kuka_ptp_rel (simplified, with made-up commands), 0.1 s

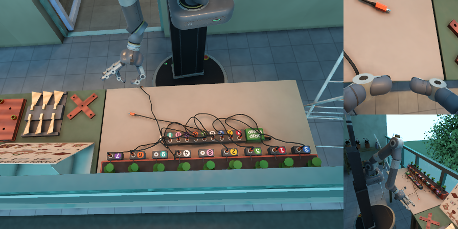R joints 49 44 -23 144 -23 -64 91, 298 -378 48, 54 -37 -76, -20 -93 31, 23, tips 0 -24 158, 30 122 160, 0 22 160, -30 125 157. Torso joints 741. Base. Camera 959 -177 1009, -42 0 -91, 14 99 -7

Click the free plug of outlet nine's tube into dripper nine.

PTP_REL {A1 4.22, A2 1.73, A3 0.72, A4 -0.37, A5 -4.44, A6 -3.28, A7 3.07}
GRIP(22.8)
